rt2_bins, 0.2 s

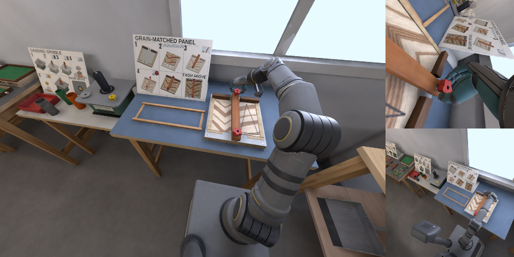R 609 45 943, 37 -12 -92, 31 95 0, 31, tips 13 17 104, 19 60 105, 6 60 105. Base. Camera 12 172 1371, 58 11 -80, 18 -98 0

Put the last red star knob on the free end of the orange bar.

0 128 128 121 128 128 128 206 128 128 128 128 128 128 128 128 128 128 128 128
